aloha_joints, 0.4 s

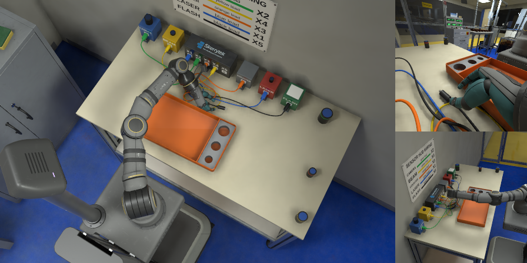R joints -43 83 -73 51 23 95 159, 558 -9 41, 33 -56 -76, -86 -51 0, 15, tips 13 20 105, 13 58 105, 5 37 62. Torso joints 531. Base. Camera -41 -344 1619, 28 20 -94, 50 -87 -3
[-0.756, 1.450, -1.270, 0.894, 0.397, 1.652, 2.782, 0.18, 0.013, 0.020, 0.105, 0.013, 0.058, 0.105, 0.005, 0.037, 0.062, 0.531, 0.000, 0.000, 0.000]

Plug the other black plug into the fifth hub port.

[-0.697, 1.470, -1.262, 0.850, 0.398, 1.634, 2.775, 0.18, 0.013, 0.020, 0.105, 0.013, 0.059, 0.105, 0.005, 0.037, 0.062, 0.531, 0.000, 0.000, 0.000]
